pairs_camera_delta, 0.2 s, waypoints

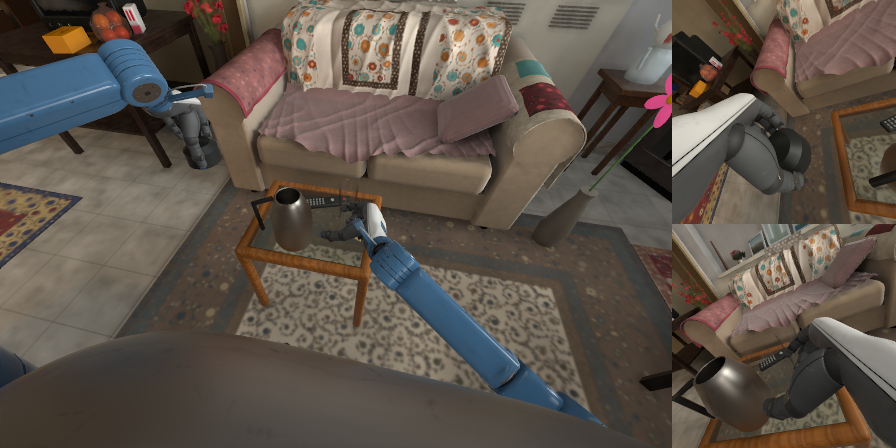R 3 -9 808, -72 0 69, 52 -66 54, 63, tips 22 8 177, 21 123 178, 9 62 106, -14 57 94, -30 55 85. L -367 -204 753, 0 65 76, 22 74 -63, 83, tips 21 -12 177, 30 -116 178, 5 -118 178, -18 -112 172, -39 -127 155. Camera 764, 0 -65 -76

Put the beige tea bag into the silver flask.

R: position x=+23 y=+10 z=+17 rotation rx=-4.5 ry=+5.2 rz=-6.4 grip=-14 thumb thumb_x=+0 thumb_y=+11 thumb_z=+0 index index_x=+0 index_y=-10 index_z=-1 middle middle_x=+0 middle_y=+0 middle_z=+0 ring ring_x=+0 ring_y=+0 ring_z=+0 little little_x=+1 little_y=+0 little_z=+0 | L: position x=+0 y=+0 z=+0 grip=-15 thumb thumb_x=+2 thumb_y=-35 thumb_z=-5 index index_x=-1 index_y=+19 index_z=-2 middle middle_x=+0 middle_y=+11 middle_z=-2 ring ring_x=+0 ring_y=+0 ring_z=+0 little little_x=+0 little_y=+0 little_z=+0
